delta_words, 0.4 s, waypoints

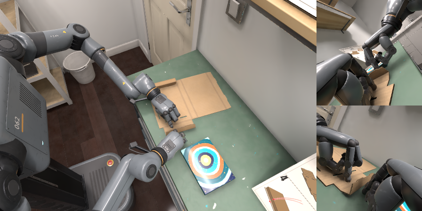R 25 740 316, 24 87 43, 73 -45 52, 0, tips 24 44 81, 24 49 125, 6 44 75, -13 40 67. L 12 742 382, 41 78 -47, -50 63 60, 0, tips 23 -43 81, 23 -46 123, 6 -44 75, -13 -40 67. Base. Camera 756, -5 84 54, 100 6 0

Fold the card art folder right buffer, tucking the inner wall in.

R down 1 away 1 tipaway 0t500501500i500496499m500500500r500500500 L left 11 up 8 away 44 tipaway 3 ccw 10 tipleft 3t500499500i500499500m500500500r500500501 B500500499
